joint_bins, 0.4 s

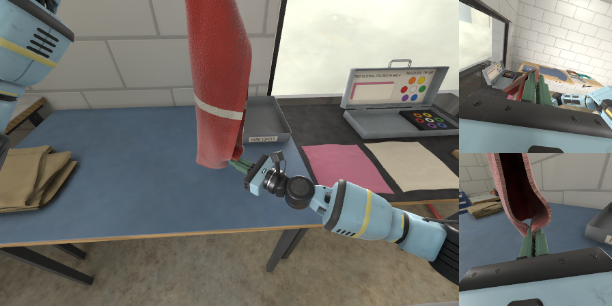R joints 69 40 -71 102 131 9 98, 576 -47 909, 65 75 -7, 76 -64 12, 4. L joints 111 21 -41 71 -51 61 -40, 578 19 1365, 0 -100 3, -100 0 1, 5. Torso joints 425. Base. Head -4 45. Camera 185 -6 1336, 71 -5 -71, -7 -100 0

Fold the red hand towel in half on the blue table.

137 134 130 126 120 109 122 13 121 135 129 140 127 124 129 0 128 128 128 128 128 128
